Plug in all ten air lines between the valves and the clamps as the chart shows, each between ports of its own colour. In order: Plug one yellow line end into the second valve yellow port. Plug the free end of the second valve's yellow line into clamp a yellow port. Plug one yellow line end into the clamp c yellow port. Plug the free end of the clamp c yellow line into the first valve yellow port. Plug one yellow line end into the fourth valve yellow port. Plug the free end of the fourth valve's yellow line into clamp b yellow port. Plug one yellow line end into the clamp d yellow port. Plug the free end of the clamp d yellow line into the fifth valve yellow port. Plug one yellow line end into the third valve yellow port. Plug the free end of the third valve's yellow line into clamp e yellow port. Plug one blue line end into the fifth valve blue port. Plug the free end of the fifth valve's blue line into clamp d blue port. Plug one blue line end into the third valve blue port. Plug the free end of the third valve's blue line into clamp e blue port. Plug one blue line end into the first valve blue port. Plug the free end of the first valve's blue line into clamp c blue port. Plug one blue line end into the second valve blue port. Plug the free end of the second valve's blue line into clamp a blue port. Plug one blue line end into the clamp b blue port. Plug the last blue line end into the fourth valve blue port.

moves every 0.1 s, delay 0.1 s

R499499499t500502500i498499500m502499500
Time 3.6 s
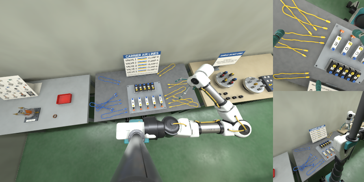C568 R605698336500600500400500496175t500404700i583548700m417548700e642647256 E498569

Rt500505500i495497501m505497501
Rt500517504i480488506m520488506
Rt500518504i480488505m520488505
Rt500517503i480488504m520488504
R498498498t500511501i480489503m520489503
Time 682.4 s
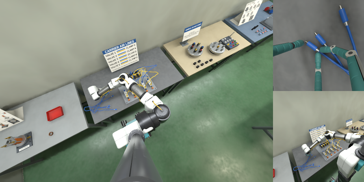C568 R399779356509596525468526409030t500453700i509505701m494502699e477671346 E472569

R500472498e503481506
R501471498e503482506
R503471495499502500500
R511477487499507500500
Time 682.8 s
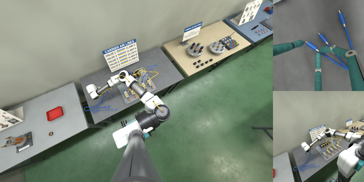C568 R399771356509596525468526409029t500453700i509505701m494502699e477665348 E472569

R520485477499512500500
R528492469500516500500
R532496465500519500500e511496509
R533498463500520499500e512497508
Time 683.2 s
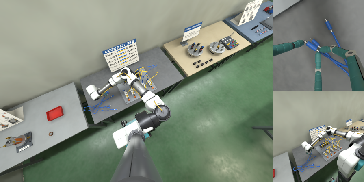C568 R408765347512597523453526416029t500453700i509504701m494502699e482661352 E472569

R533499463499520499500e510499507
R533499463499520499500e511501507
R534500464499520499500e511502507
R533499463499520500500
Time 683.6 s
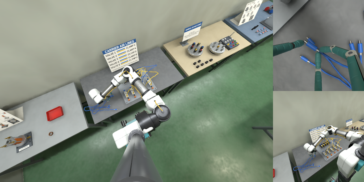C568 R418765336516597519436525427029t500453700i509504701m494502699e485660354 E472569

R533499464500520500500
R533499463500520500500
R534499463499519499500
R533499464499519499500
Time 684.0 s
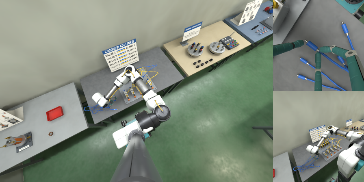C568 R430765323520597515420525445029t500453700i509504701m494502699e489661357 E472569

R532500466499519499500
R526506471500516500500
R519513478500512500500
R511518487e502512499
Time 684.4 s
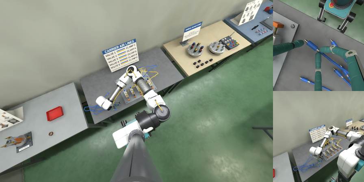C568 R441767312523597509410524464029t500453700i509504701m494502699e493666358 E472569

R504520494e500511498
R501521498e499511497
R500522498e499512497
R499521499
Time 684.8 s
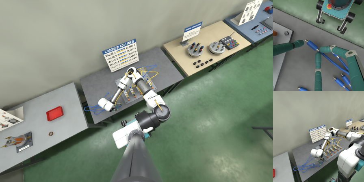C568 R443774310523597509409525466029t500453700i509504701m494502699e492669358 E472569

R500520498
R500513499
R500507499
hold
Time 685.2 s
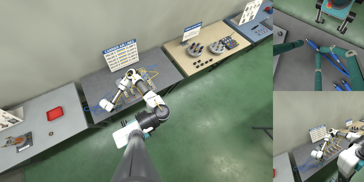C568 R443780310523597509409525465029t500453700i509504701m494502699e492673356 E472569

hold
hold
Ri504504499m494504500
Ri504503499
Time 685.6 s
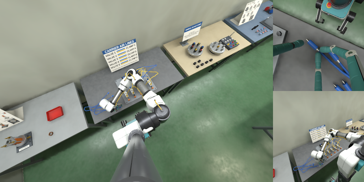C568 R443780310523597509409525465029t500453700i509504701m494502699e492673356 E472569

Ri505503499m494504500
Ri505503500m493505501
Ri504503500m494504501
Ri503502500
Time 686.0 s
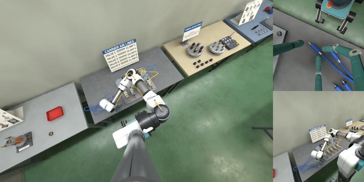C568 R443780310523597509409525465042t500453700i516509699m485509699e492673356 E472569

Ri504503500
Ri504503501
Ri504503501
Ri501501501
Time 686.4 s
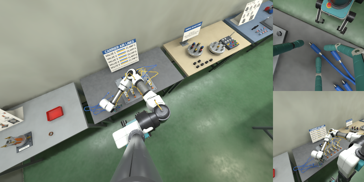C568 R443780310523597509409525465047t500453700i520512700m483510700e492673356 E472569

Ri498499500
Ri495498499
hold
R499498499i498499500
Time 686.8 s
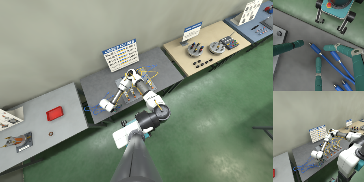C568 R443780310523597509409524465044t500453700i517510699m483510700e492673356 E472569

R499492499
R498487500500500501500i501500500
R496484503499500503500
R494486507498500506500
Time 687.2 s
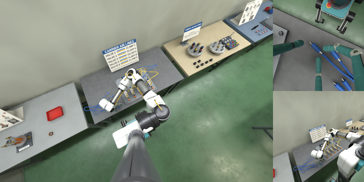C568 R442778310522597508409524465044t500453700i517510700m483510700e492672357 E472569

R491489511497500509500
R490493512496500510500
R490495512496500510500
R491496510496500509500
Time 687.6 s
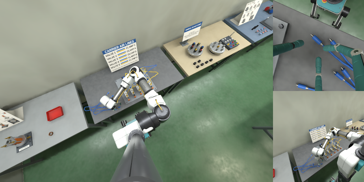C568 R439775314512599505407513465044t500453700i517510699m483510700e498670360 E472569

R493497506
hold
R498499500500500501500
R499499499
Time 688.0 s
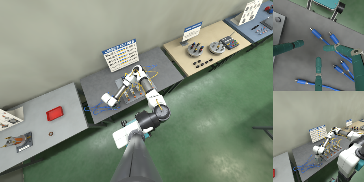C568 R436774316506600502407506464044t500453700i517510699m483510700e503670362 E472569

hold
R500498499
R501496504500503500500
R502493510500507500500
R504490518500512500500
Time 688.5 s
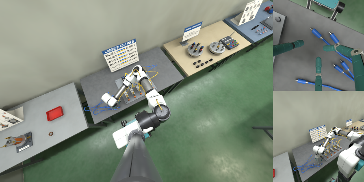C568 R436773317506600502406506466044t500453700i517510699m483510700e505669363 E472569

R506486524500517500500
R508483529500520500500
R509481533501522501500
R509482533501522501500e527486509
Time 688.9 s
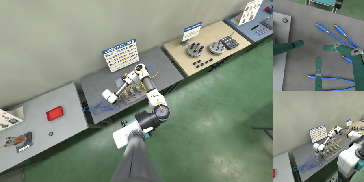C568 R439769326505600500401505485044t500453700i517510699m483510700e513667366 E472569

R508483530501520500500
R505485524500517500500
R504489518500513500500
R502493510
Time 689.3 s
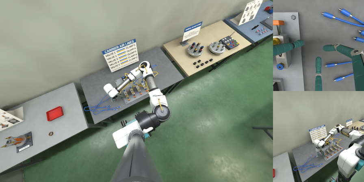C568 R441763336505600500400505509044t500453700i517510699m483510700e519663368 E472569

hold
hold
hold
hold
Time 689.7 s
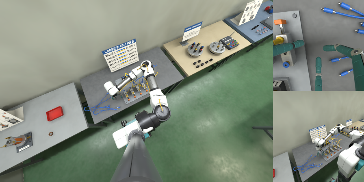C568 R441762338505600499401505513044t500453700i517510699m483510700e520662368 E472569

hold
B500504505
B500515518
B499530535
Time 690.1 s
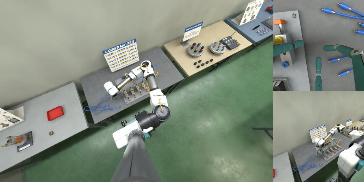C568 R439762337504600499401504513044t500453700i517510699m483510700e516662367 E472569

B497544551
B496553560
B496554562
R498499497 B497547556
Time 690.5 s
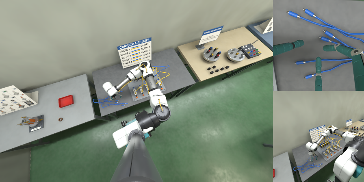C568 R437762335505600499401505513044t500453700i517510699m483510700e519662366 E472569

B498534543
B499518524
hold
hold
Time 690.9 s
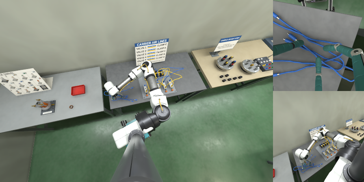C567 R446762340506600500401506513045t500453700i517510699m483510700e527662371 E472569

hold
hold
hold
hold
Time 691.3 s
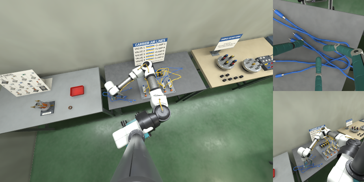C568 R441762338504600499401504513045t500453700i517510699m483510700e519662367 E472569

hold
hold
hold
hold
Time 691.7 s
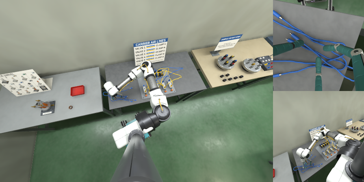C568 R442762338505600499401505513045t500453700i517510699m483510700e520662368 E472569

R508503501500502497500 B500500500
R515508503499503494500
R523513506499505491500
R528515508498506490500
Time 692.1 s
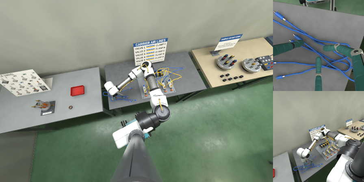C568 R445764339509600499402509515045t500453700i517510699m483510700e520663368 E472569

R531517508498507489500
R530518508498506489500
R523520505498505491500
R514520503499503494500
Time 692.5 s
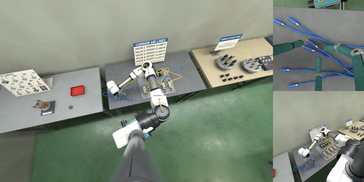C568 R457771342522597494405523523045t500453700i517510699m483510700e523666368 E472569

R507515501
hold
R500501499
hold
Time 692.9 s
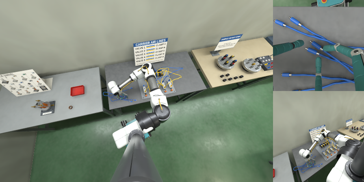C568 R459775342524597494406525524045t500453700i517510699m483510700e523668368 E472569

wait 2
Ri496498500m504498500
hold
Rm503498500
hold
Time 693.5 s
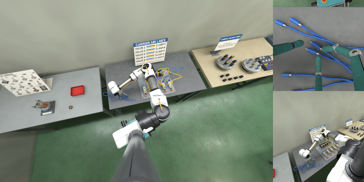C568 R459775342524597494406525524039t500453700i514508699m486508700e523668368 E472569

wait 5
R498504496500501499500
R497508494500502499500e493504498
R496511493500502499500
R497511495500502499500
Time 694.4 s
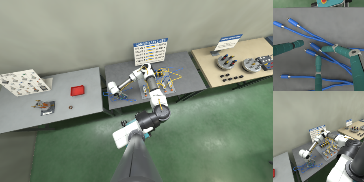C568 R458777341525597493407526525039t500453700i513508699m487508700e521669367 E472569

R498510497
R500509498
hold
R500503499
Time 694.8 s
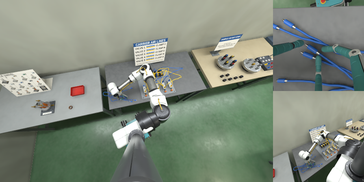C568 R458781341526596493407527526039t500453700i513507699m487508700e520672366 E472569

hold
hold
hold
Ri493496500m508496499
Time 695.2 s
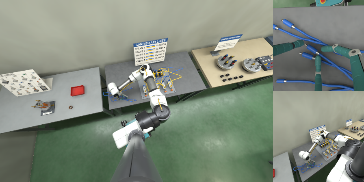C568 R458781341525596493407526526038t500453700i513507699m487507700e520672367 E472569

hold
Ri492496499m508496499
Ri494498499m505497499
Ri494498498
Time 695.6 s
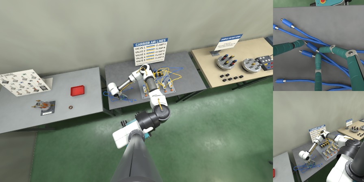C568 R458781341526596493407527526030t500453700i508503700m492503699e520672366 E472569

Ri493498498
Ri489497496m508498498
Ri487498495m512497496
Ri486499495m513498495
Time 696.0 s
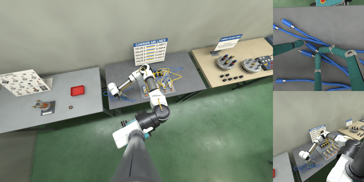C568 R458781341526596493407527526029t500453700i507502699m492502699e520672366 E472569

Ri485500495m514499495
Ri485501495m515500495
Rm515501495
Ri485501495
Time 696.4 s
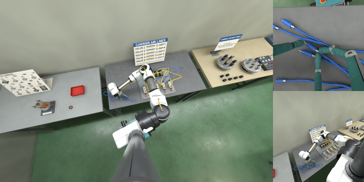C568 R458781341526596493407527526029t500453700i507503699m493503699e520672366 E472569

R499498499
R499492499
R499483499
R500475498
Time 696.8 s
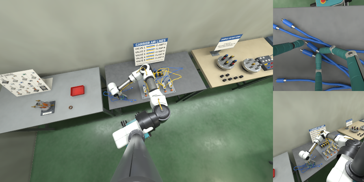C568 R458780341526596493407527526030t500453700i507505699m493505699e520672366 E472569

R500471498500500501500
R499470500500499501500
R498470503500498500500
R495476514500493500500e501481503
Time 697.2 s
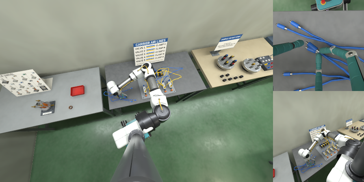C568 R458769341525597493407526525030t500453700i507505700m493505699e522666368 E472569

R493484524500487500500
R491492535500481500500
R489497541500478500500
R488498544500477500500
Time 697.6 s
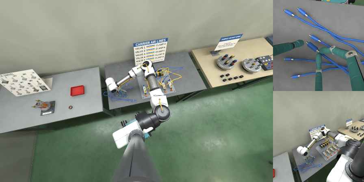C568 R455765352525597498404525507030t500453700i507505700m493505699e521661368 E472569

R488499544501476500500
R488499544501476500500
R489499544501476500500e494496499
R489499545501476501500e494494499
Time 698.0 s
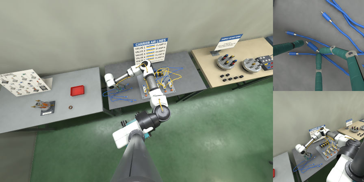C568 R451765368525597505406526480030t500453700i507505700m493505699e518660368 E472569

R489499545501476501500
R489498545501476501500
R489498544500476501500
R489498544500477500500
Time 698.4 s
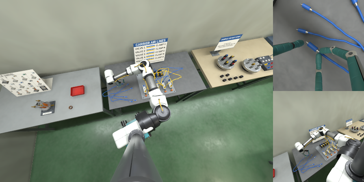C568 R447766383522597511413525457030t500453700i507505700m493505699e516660367 E472569

R489499543501477500500
R491504537501480501500
R493510528501485501500
R496516516500491501500
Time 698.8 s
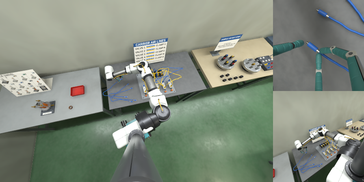C568 R444767399518597516428524435030t500453700i507506700m493505699e514662366 E472569

R498519507501495500500e493511497
R499521501
R500521499
R499521498
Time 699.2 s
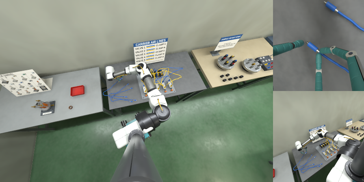C568 R443774401518597517431525432030t500453700i507506700m493505699e511665365 E472569

R499520498
R500515498
R500508498
hold
